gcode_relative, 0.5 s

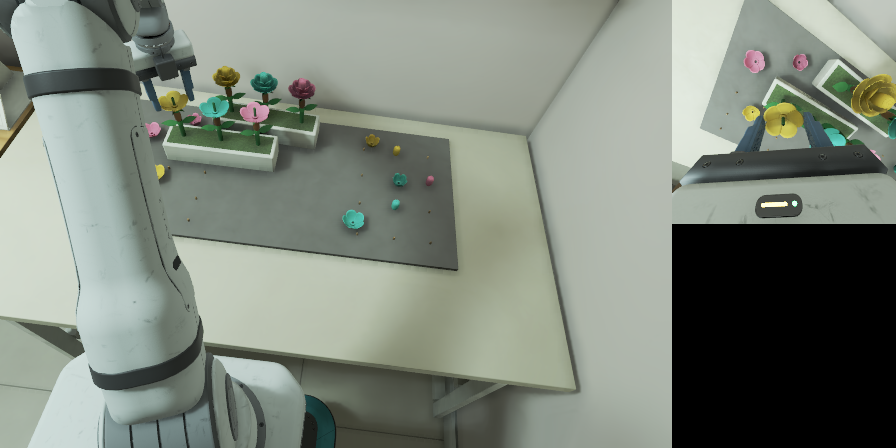R 628 200 159, 0 0 -100, 59 -81 0, 55. Base. Camera 13 -130 738, 54 -2 -84, 9 -99 8

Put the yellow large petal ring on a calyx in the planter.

G91 G1 X-0.8 Y-0.2 Z-0.8 A0.0 B0.0 C0.0 S70.3
